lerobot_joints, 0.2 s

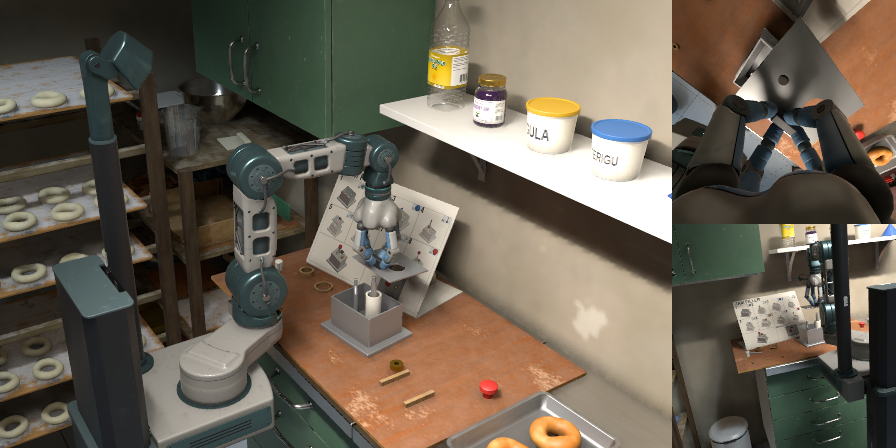R joints -28 35 -6 105 0 81 81, 505 42 231, 1 0 -100, 5 -100 0, 33, tips 0 -25 158, 13 0 154, 0 27 158, -14 0 154. Torso joints 595. Base. Camera -459 -1307 1117, 48 76 -43, 85 -53 0
{"j1.pos": -27.7, "j2.pos": 34.8, "j3.pos": -5.7, "j4.pos": 104.6, "j5.pos": -0.4, "j6.pos": 80.7, "j7.pos": 80.6, "grip.pos": 21, "thumb_x.pos": 0.0, "thumb_y.pos": -25.2, "thumb_z.pos": 157.6, "index_x.pos": 13.2, "index_y.pos": 0.0, "index_z.pos": 154.3, "middle_x.pos": 0.0, "middle_y.pos": 26.7, "middle_z.pos": 158.5, "ring_x.pos": -14.0, "ring_y.pos": 0.0, "ring_z.pos": 154.3, "t1.pos": 594.8, "forward.pos": 0.0, "left.pos": 0.0, "turn_left.pos": 0.0}

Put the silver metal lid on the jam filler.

{"j1.pos": -30.4, "j2.pos": 35.4, "j3.pos": -10.7, "j4.pos": 110.2, "j5.pos": -0.9, "j6.pos": 80.5, "j7.pos": 80.4, "grip.pos": 11, "thumb_x.pos": 0.0, "thumb_y.pos": 1.7, "thumb_z.pos": 142.7, "index_x.pos": -9.6, "index_y.pos": 0.0, "index_z.pos": 138.5, "middle_x.pos": 0.0, "middle_y.pos": -14.3, "middle_z.pos": 133.4, "ring_x.pos": 8.8, "ring_y.pos": 0.0, "ring_z.pos": 139.4, "t1.pos": 594.8, "forward.pos": 0.1, "left.pos": 0.0, "turn_left.pos": 0.0}
